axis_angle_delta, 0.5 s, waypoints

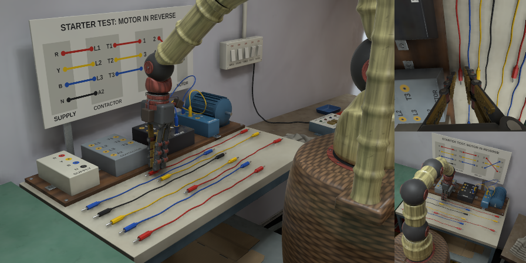R 613 88 37, -1 11 -99, -100 0 1, 20. Base. Camera -239 847 561, 63 -69 -35, -74 -67 -1

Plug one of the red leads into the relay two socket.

position: 0.0 0.0 -1.6; rotation: 0.68 -0.73 0.00 0.4
base: 0.0 0.0 0.0
